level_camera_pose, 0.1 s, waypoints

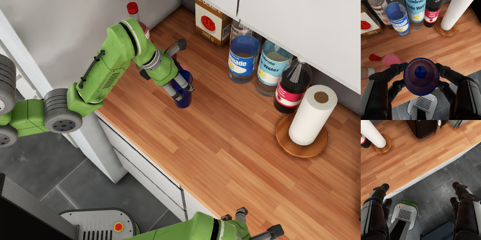R 94 749 118, 35 93 12, 31 0 -95, 126, tips 18 -74 147, 18 74 147, -18 74 147, -18 -74 147. L -47 811 572, 41 90 16, 41 -2 -91, 50, tips 19 34 146, 18 -32 146, -18 -32 146, -18 33 146. Camera 1096, -5 87 49, 100 6 0
R524687279535593512531500405126t500500500i500500500m500500500r500500500 L488703393541590516541498409050t500500500i500500500m500500500r500500500

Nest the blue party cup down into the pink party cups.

R524687279535593512532500405126 L486702398539590517543498410037t500493499i500514497m500513497r500486497
